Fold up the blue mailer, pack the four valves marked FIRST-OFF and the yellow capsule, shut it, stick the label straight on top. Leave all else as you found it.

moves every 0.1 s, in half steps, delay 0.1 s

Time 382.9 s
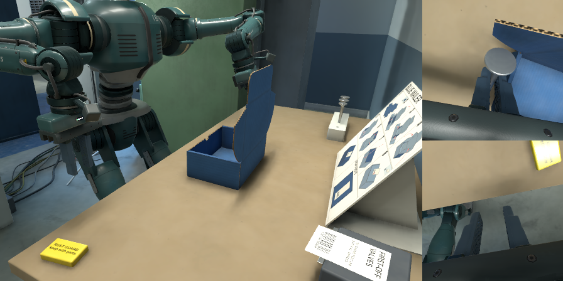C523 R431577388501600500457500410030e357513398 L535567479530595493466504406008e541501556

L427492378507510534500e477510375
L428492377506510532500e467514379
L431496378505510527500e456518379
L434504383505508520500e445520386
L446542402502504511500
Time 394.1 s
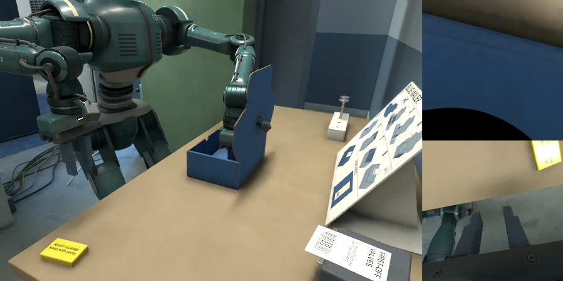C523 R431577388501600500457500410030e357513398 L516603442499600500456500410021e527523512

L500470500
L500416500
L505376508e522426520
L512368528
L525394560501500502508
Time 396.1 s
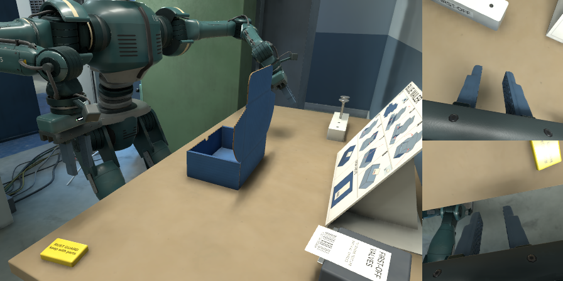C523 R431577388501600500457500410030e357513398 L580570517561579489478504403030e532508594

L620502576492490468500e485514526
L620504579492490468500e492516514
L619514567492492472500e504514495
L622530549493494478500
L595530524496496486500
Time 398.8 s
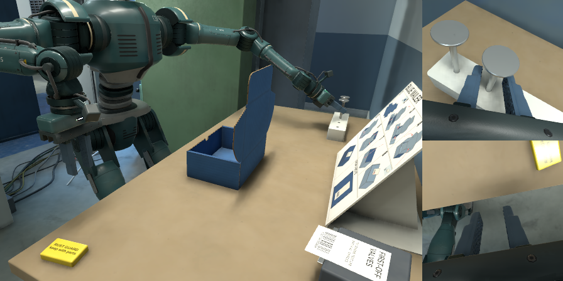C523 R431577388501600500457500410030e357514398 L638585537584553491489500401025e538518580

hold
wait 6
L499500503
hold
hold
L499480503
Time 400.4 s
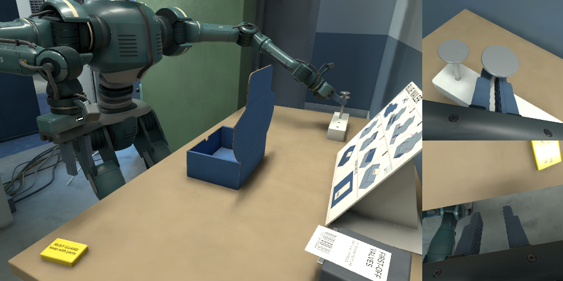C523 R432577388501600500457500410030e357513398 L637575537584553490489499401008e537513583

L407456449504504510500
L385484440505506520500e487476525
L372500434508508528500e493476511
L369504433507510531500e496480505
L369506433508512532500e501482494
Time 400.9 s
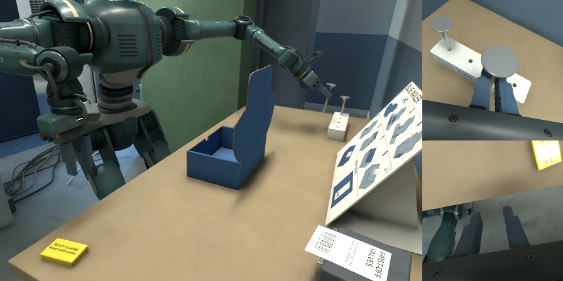C523 R431577388501600500457500410030e357513398 L613567526577563490486502401008e533507592

L366506432509512534500e507482481
L366502432509510534500e511478472
L366502432508510532500e515480463
L366502432508512532500e516480454
L365502433509512534500e518478442
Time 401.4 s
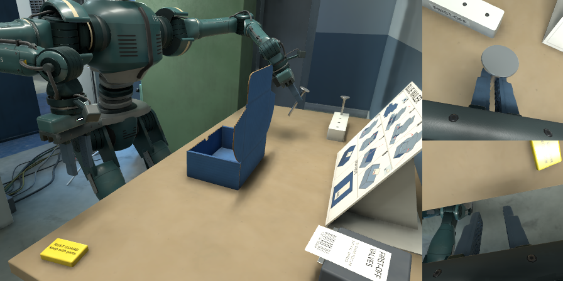C523 R431577388501600500457500410030e357514398 L579568510555583490475505403008e535502587

L365502431509510534500e519478432
L369500426508510532500e518478418
L379496415507510534500e515480403
L389494402507512534500e511486389
L404492388509512534500e506494376
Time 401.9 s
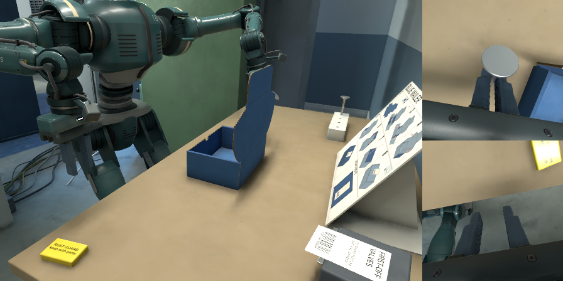C523 R431576388501600500457500410030e357513398 L545568492528596494465504406008e539497568

L416492380508510532500e496502368
L424490378505508527500e485506370
L430500379504506521500e476514374
L444538398502504511500e474532389
L460582424e476546416
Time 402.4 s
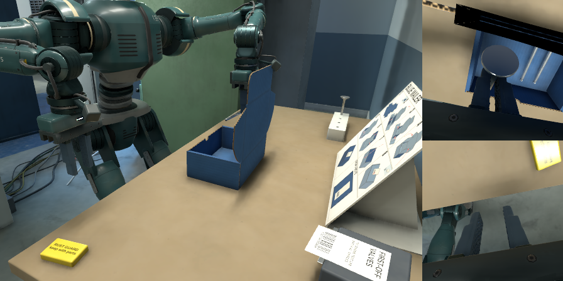C523 R431576388501600500457500410030e357513398 L524566463501600500457501410008e537497535

L480618456e484562444
L494626483e492566472
L503598498
L504562500
L510538496
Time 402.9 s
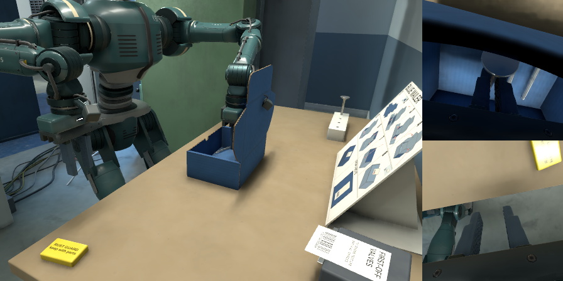C523 R432577388501600500457500410030e357514398 L518592452500600500457500410008e533512521

L512536497
L512542497
L508538497
L504524500
hold
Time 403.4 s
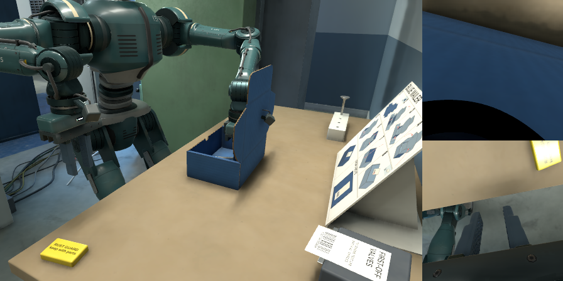C523 R432577388501600500457500410030e357514398 L520602451499600500457500410008e532518520

hold
hold
L501508502500500500514
hold
hold
hold
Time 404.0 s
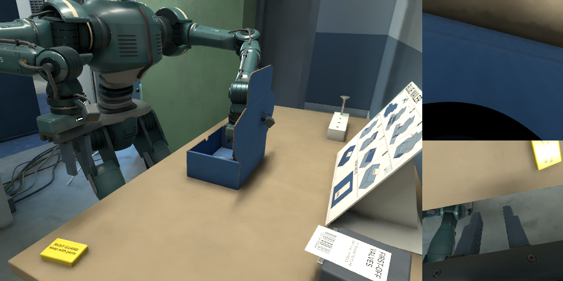C523 R431577388501600500457500410030e357514398 L520603451499600500456500410019e532519520

L499468498
L499412498e508446509
L505372508e513420525
L513366529
L527396563501500502508
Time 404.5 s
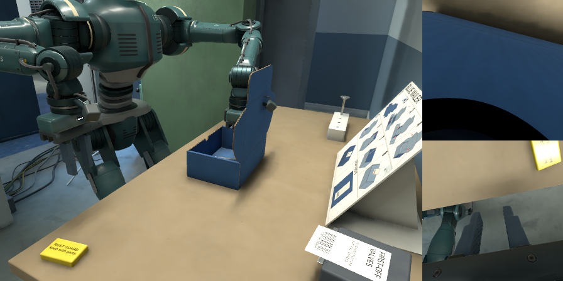C523 R431576388501600500457500410030e357513398 L521588451500600499456500410022e534509522

L544430597
L554462622499498494500e528470624
L560478627496494482500e517472633
L569486627495490473500e506480635
L579490623493490469500e495494632
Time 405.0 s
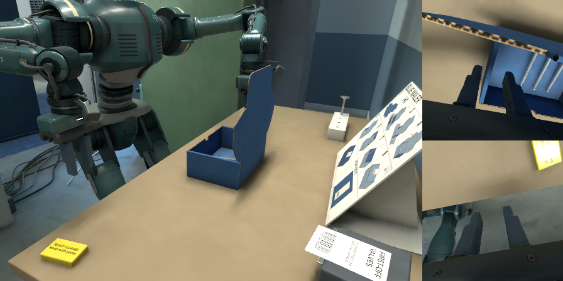C523 R432577388501600500457500410030e357513398 L532571476506600497458500409030e540498550

L590494614492490468500e486502629
L602500604492490468500e479514614
L614504596493488466500e476524605
L618506591494488468500e472526588
L618506591493490469500e468528581
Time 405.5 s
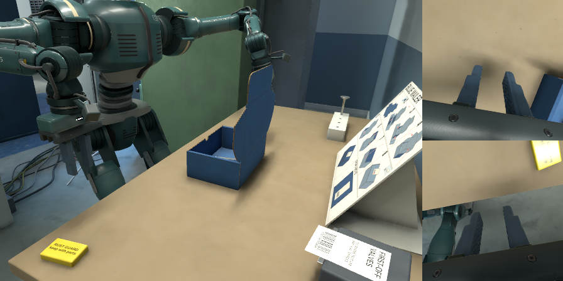C523 R431576388501600500457501410030e357513398 L557569504535593491467503406030e536500582

L619504589492490468500e467528572
L620506590492490468500e466526566
L617506590492490468500e469524552
L618504587492490468500
L619502589492490465500
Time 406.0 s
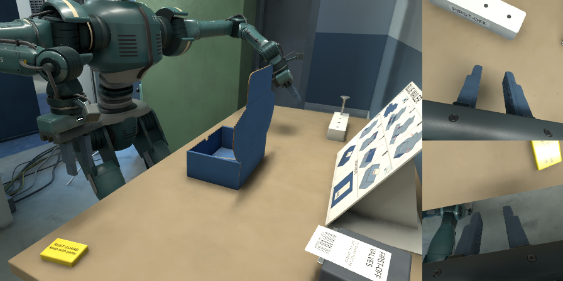C523 R431577388501600500457500410030e357514398 L588571527560579489477504403030e528507600

L618504591492490465500
L618502591491488466500
L619510577492490472500
L621526554495494480500
L595530528497498488500
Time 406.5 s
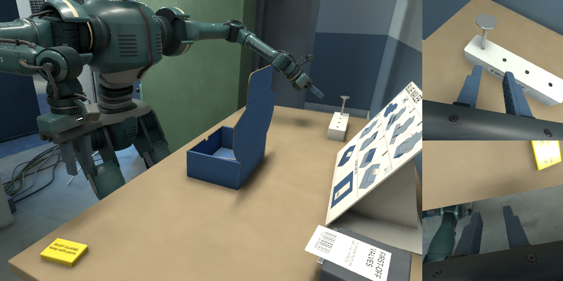C523 R431576388501600500457500410030e357514398 L619572549581558491488501401030e525512604

L547518508
hold
L501498497499500498500
hold
hold
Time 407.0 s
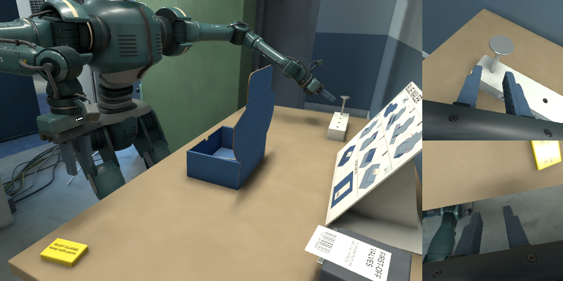C523 R431576388501600500457500410030e357514398 L632576553584553491489500401030e530513597

hold
L499500498
L502502499
L516512495
L531522493
L540526492
L542524495
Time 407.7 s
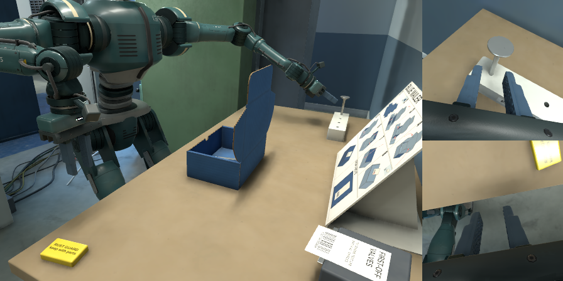C523 R431576388501600500457500410030e357514398 L635579552584553490489500401030e532515594

L540524496
L537524496
L524516497
hold
hold
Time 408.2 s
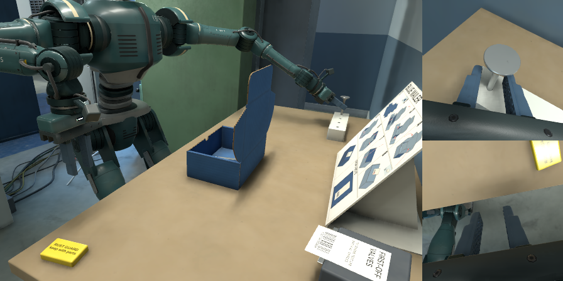C523 R432577388501600500457500410030e357514398 L644585551584553490489500401030e537519582

L500498500500500500470
hold
hold
hold
hold
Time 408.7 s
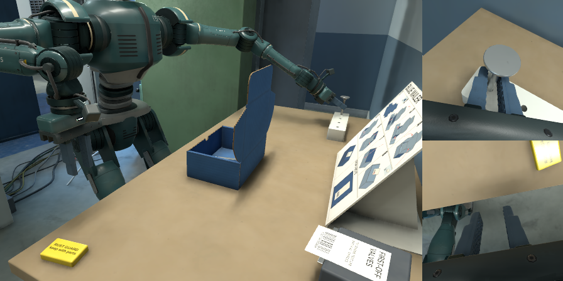C523 R431577388501600500457500410030e357514398 L644585551584553490489500401010e537519581

hold
hold
hold
L500480504
L500460504502498499500
L499448506
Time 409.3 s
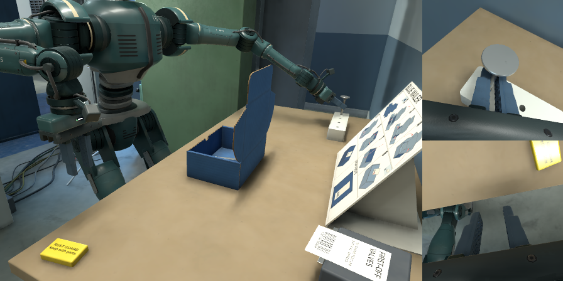C523 R432577388501600500457500410030e357514398 L644584551584553490488499401008e537518582

L494448501
L473440486
L442436468501500502500
L409456444502504511500
L386486430505506520500
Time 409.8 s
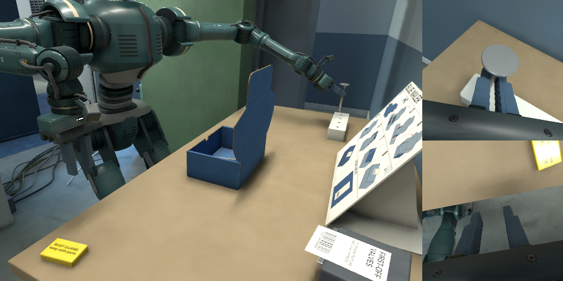C523 R432576388501600500457500410030e357514398 L639569548584553491489500401008e534511591

L377502423508510528500
L373504421507510531500
L372504422507510534500e501484497
L369504421509510534500e506476487
L372504422509512534500
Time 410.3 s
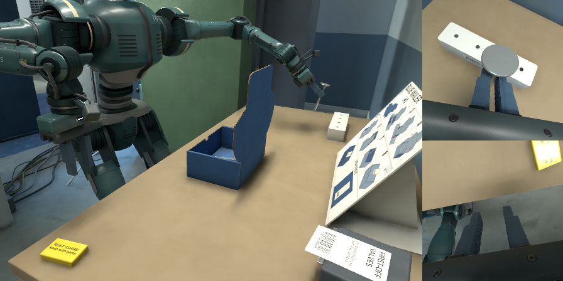C523 R431576388501600500457500410030e357513398 L607568530569572489482503402008e530507597

L370504423509512534500
L371502425508512532500
L367502422508510532500e522478449
L367502422509510534500e524472436
L369500421509510534500e524472424
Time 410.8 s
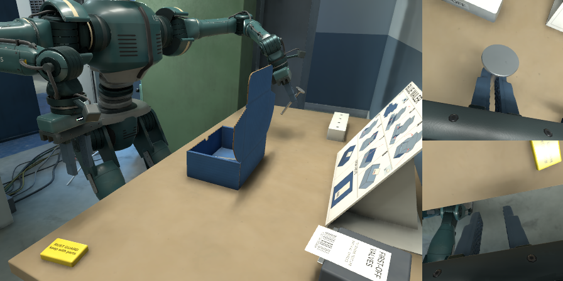C523 R432576388501600500457500410030e357513398 L574568511544589491471505404008e534503588

L370500420508512532500e521476416
L373498414507512534500
L385494402508510535500
L400492392508510532500
L412490381508510528500e500496368
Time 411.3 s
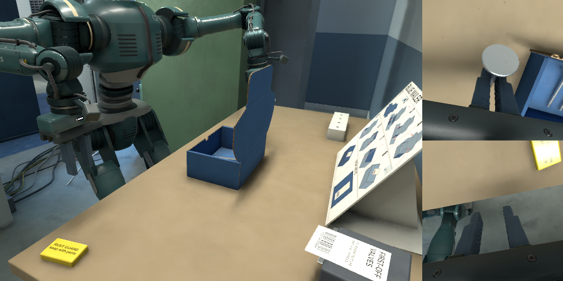C523 R431576388501600500457500410030e357513398 L541568490516599496461502408008e540497566

L423496380504508521500e490500370
L440532396503504512500e485518385
L459578422e485540408
L480616456e491560440
L495626484e496564472
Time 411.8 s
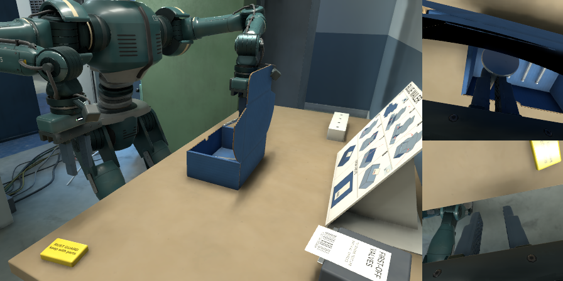C523 R431577388501600500457500410030e357513398 L523574463499600501456501410008e537501534

L502602499
L506562501
L509540499
L512536497
L512540497499500498500
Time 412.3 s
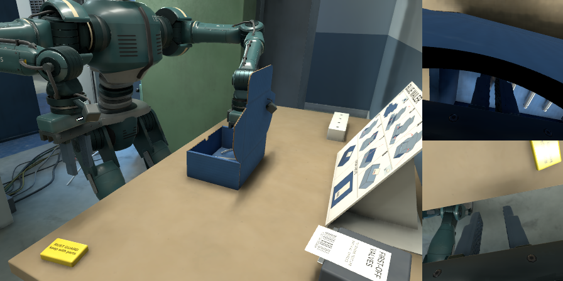C523 R431576388501600500457500410030e357514398 L523596460499600500456500410009e537513529

L508538497
L503524498
hold
hold
hold
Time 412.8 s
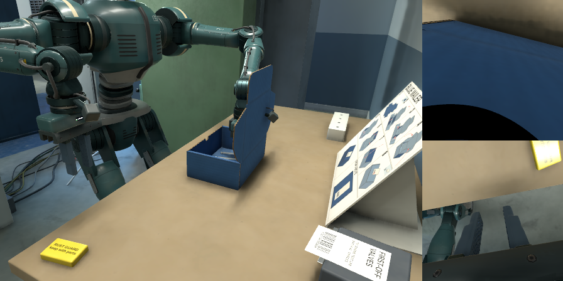C523 R431576388501600500457500410030e357514398 L525602460500600500456500410008e536517528

L501510502500500500515
L501510502500500500514
hold
hold
R502500473500496500540 L502472499
R507504428500490500540e507500496 L502422499e506452513
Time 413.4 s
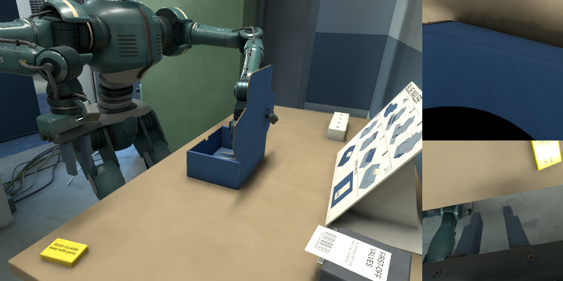C523 R431577388501600500457500410030e357514398 L525603460500600500456500410022e536517528

R509506393500486500540e533500484 L504382502e507430522
R509506382498486501534 L504374514500502500500e507426531
R510520390498486501500 L515394540500508500500
R507548416498486501500 L531422573500514500500
R504552446498488501500 L543452600501518502500
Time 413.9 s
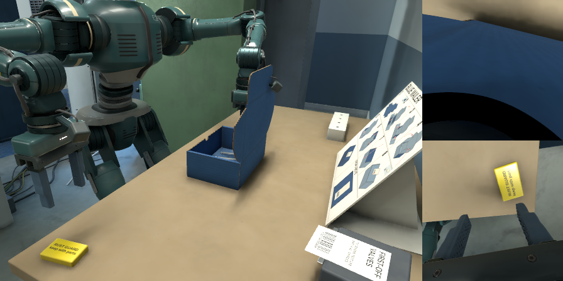C523 R434579364500600501467501406068e365514394 L527577463500600500454500411022e538502535

R501530476 L547470614501520502500
L553482615501520502500e503494618
L561484613503520501500
L572484604503520501500
L583484596502520499500
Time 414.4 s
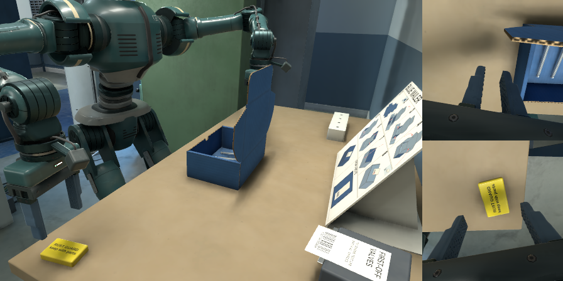C523 R434585357500600500472500404075e369516392 L540569491500600499439499420022e540499565

L570488572502516499500
L537494536
L509498506
hold
L502500499500500500500
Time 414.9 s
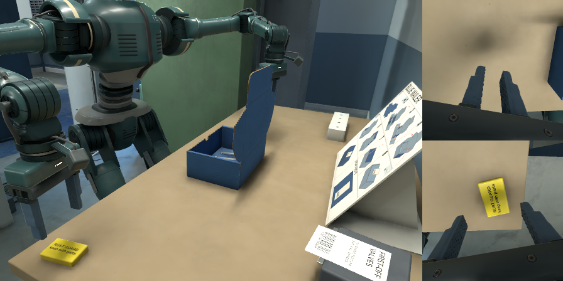C523 R434585357500600500472500404075e369516393 L553566506500600500431500428022e538501579

R500500500
hold
hold
hold
L499500498
hold
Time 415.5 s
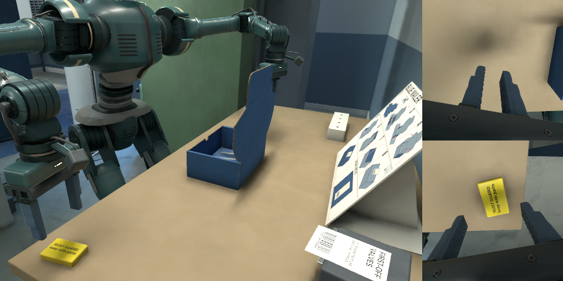C523 R434585357500600500472500404075e369516393 L553566505500600500431500428022e538501579

hold
hold
R501528497
R502556496500498500500
R501570497
R501564497
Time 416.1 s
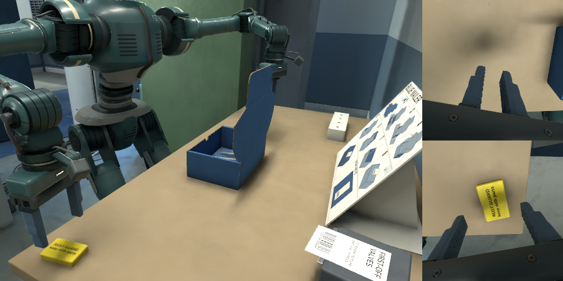C523 R434591357500600500472500404075e370517392 L553566505500600500431500428022e538501578

R500554500
R500540500
R500522500
hold
hold
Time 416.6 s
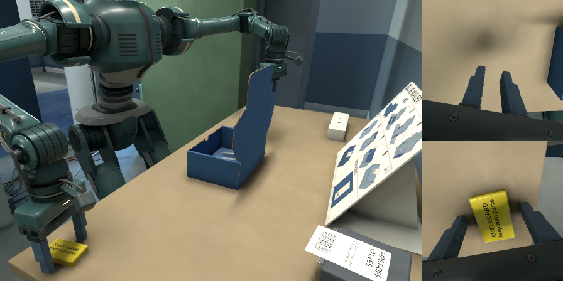C523 R434603357500600500473500404075e373521392 L553566505500600500431500428022e538501578

R500498500500500500495
hold
R500500500500500500495
hold
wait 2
R500500500500500500495
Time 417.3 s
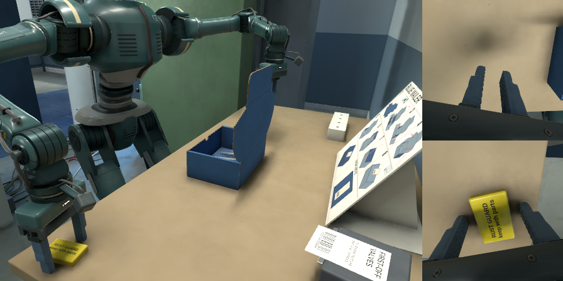C523 R434603357500600500473500404070e373521392 L553566505500600500431500428022e538501578

hold
R500500500500500500495
hold
R500500500500500500495
hold
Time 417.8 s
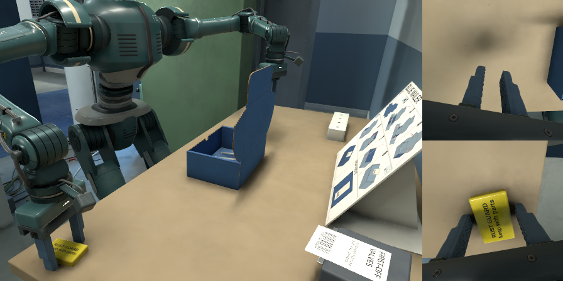C523 R434603357500600500473500404060e373521392 L553566505500600500431500428022e538501578

R500500500500500500495
hold
R500500500500500500495
hold
R500500500500500500495
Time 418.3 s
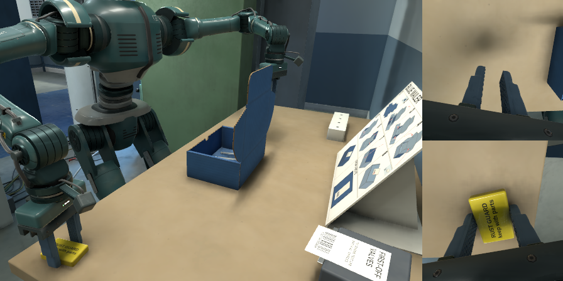C523 R434603357500600500473500404045e373521392 L553566505500600500431500428022e538501578

hold
R500500500500500500495
R500500500500500500504
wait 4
R499498498
hold
hold
hold
R501464502
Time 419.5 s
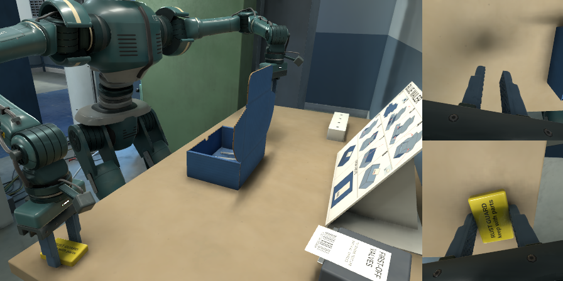C523 R434603356500600500473500404044e373521392 L553566505500600500431500428022e538501578

R502428503
R505408508
R508412516
R510414520e487472501
R510420520 Le499492498
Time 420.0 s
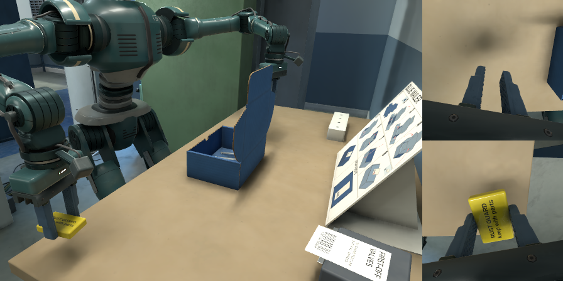C523 R435587358500600500472500404044e369517392 L553566505500600500431500428022e538501578

R506448513
hold
hold
L500500500
hold
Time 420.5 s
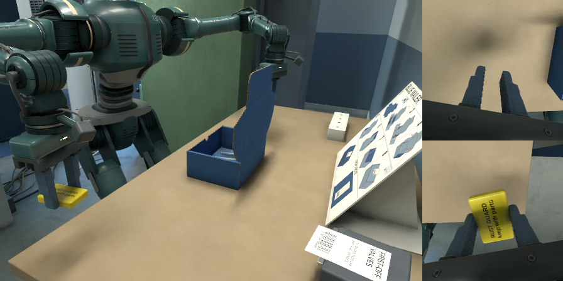C523 R436576361500600500472500404044e368513393 L553566505500600500431500428022e538500578

hold
B499498503
B498493512
B496485524
B495477536
B493471545
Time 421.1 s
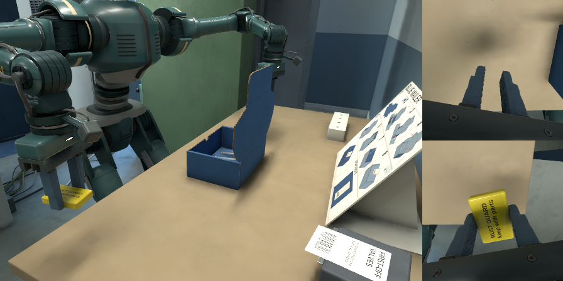C523 R439576360500600500476500403044e370513389 L551566508500600500433500425022e533500580

B492467552
B492466554
B493467553
B493470549
B494475541
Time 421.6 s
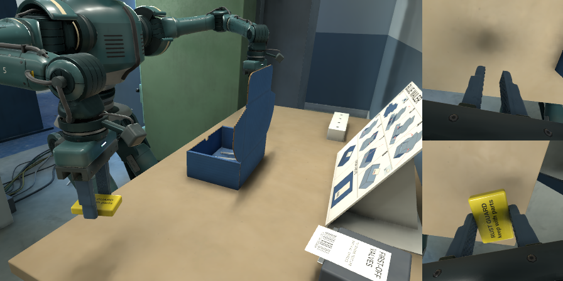C523 R455576355500600500494500400044e382513371 L538566521500600500448500415022e507500589

B495481530
B497489518
hold
hold
hold
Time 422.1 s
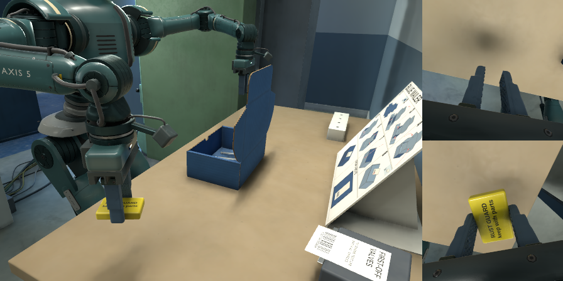C523 R464576353500600500503500400044e389513363 L530566526500600500457500410022e493500591

hold
hold
R525498548
R551496598500504500500
R564496623500512500500
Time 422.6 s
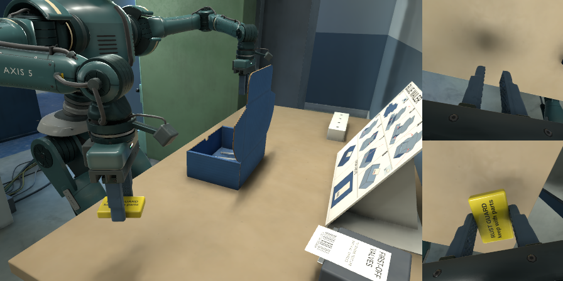C523 R465576356500600500503500400044e390514363 L531566526500600500456500410022e494500591

R561498620503520501500
R559498618503522501500e579496510
R559496618502524499500
R561494620502526499500
R562496622503526501500
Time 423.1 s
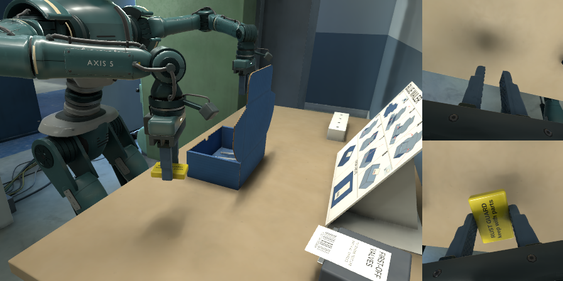C523 R481575388500600499487499401044e410514365 L531566526500600500456500410022e494500591

R561496620503524501500
R559496618502524499500e595498547
R559496618502524499500
R559496618500524500500
R559498618501518502500
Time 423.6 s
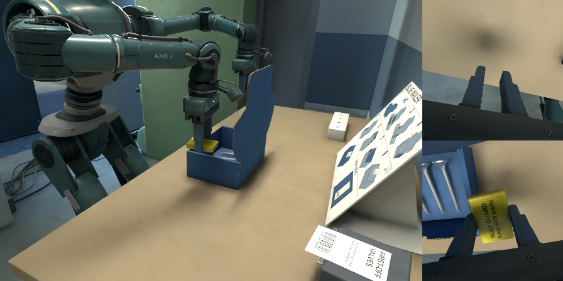C523 R497573419500600500465500406044e435514376 L531566526500600500456500410022e494500591

R561500617502512499500
R555524607e572512582
R546556589e556524576
R527592551e533544553
R510614520e510556527
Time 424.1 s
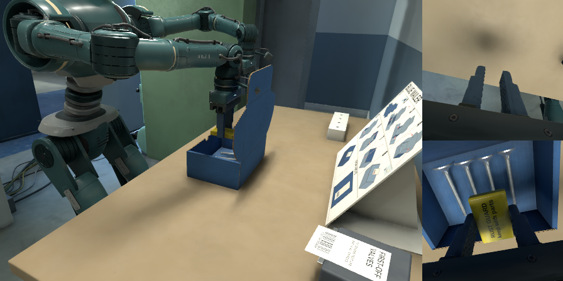C523 R512578448500600500456500410044e456518397 L531566527500600500456500410022e494500591

R500588500
R498550497
R501526497500500500500
R499524498
hold
